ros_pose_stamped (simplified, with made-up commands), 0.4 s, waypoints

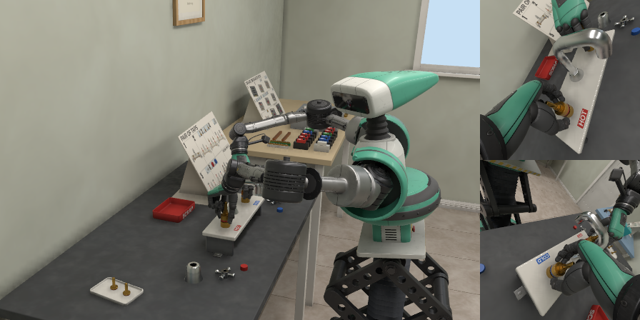R 489 -104 105, 0 -1 -100, -46 89 -1, 35, tips 15 22 124, 24 72 125, 6 72 125, -10 41 63, -22 40 57. L 488 108 106, -1 1 -100, -75 66 1, 35, tips 15 -22 124, 24 -72 126, 6 -72 125, -10 -39 64, -21 -39 59. Base. Camera -2 1510 812, 29 -90 -33, -95 -31 2
right_pose: {position: {x: 0.4892, y: -0.1040, z: 0.1053}, orientation: {x: 0.239, y: -0.971, z: 0.004, w: 0.003}}
right_gripper: {position: 0.0350}
right_thumb: {thumb_x: 0.0146, thumb_y: 0.0217, thumb_z: 0.1242}
right_index: {index_x: 0.0237, index_y: 0.0716, index_z: 0.1254}
right_middle: {middle_x: 0.0062, middle_y: 0.0718, middle_z: 0.1254}
right_ring: {ring_x: -0.0096, ring_y: 0.0407, ring_z: 0.0632}
right_little: {little_x: -0.0216, little_y: 0.0396, little_z: 0.0569}
left_pose: {position: {x: 0.4877, y: 0.1084, z: 0.1064}, orientation: {x: 0.411, y: -0.911, z: -0.006, w: 0.001}}
left_gripper: {position: 0.0349}
left_thumb: {thumb_x: 0.0150, thumb_y: -0.0220, thumb_z: 0.1244}
left_index: {index_x: 0.0241, index_y: -0.0718, index_z: 0.1257}
left_middle: {middle_x: 0.0062, middle_y: -0.0719, middle_z: 0.1252}
left_ring: {ring_x: -0.0099, ring_y: -0.0393, ring_z: 0.0643}
left_little: {little_x: -0.0211, little_y: -0.0389, little_z: 0.0592}
base: {forward: 0.0000, left: 0.0000, turn_left: 0.000}

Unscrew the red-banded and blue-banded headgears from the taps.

right_pose: {position: {x: 0.4884, y: -0.1040, z: 0.1052}, orientation: {x: -0.073, y: -0.997, z: 0.003, w: 0.003}}
right_gripper: {position: 0.0354}
right_thumb: {thumb_x: 0.0147, thumb_y: 0.0216, thumb_z: 0.1242}
right_index: {index_x: 0.0236, index_y: 0.0721, index_z: 0.1254}
right_middle: {middle_x: 0.0063, middle_y: 0.0716, middle_z: 0.1254}
right_ring: {ring_x: -0.0096, ring_y: 0.0407, ring_z: 0.0652}
right_little: {little_x: -0.0216, little_y: 0.0396, little_z: 0.0589}
left_pose: {position: {x: 0.4886, y: 0.1073, z: 0.1078}, orientation: {x: 0.108, y: -0.994, z: 0.001, w: 0.000}}
left_gripper: {position: 0.0348}
left_thumb: {thumb_x: 0.0152, thumb_y: -0.0221, thumb_z: 0.1244}
left_index: {index_x: 0.0241, index_y: -0.0722, index_z: 0.1256}
left_middle: {middle_x: 0.0061, middle_y: -0.0720, middle_z: 0.1251}
left_ring: {ring_x: -0.0099, ring_y: -0.0403, ring_z: 0.0653}
left_little: {little_x: -0.0208, little_y: -0.0388, little_z: 0.0596}
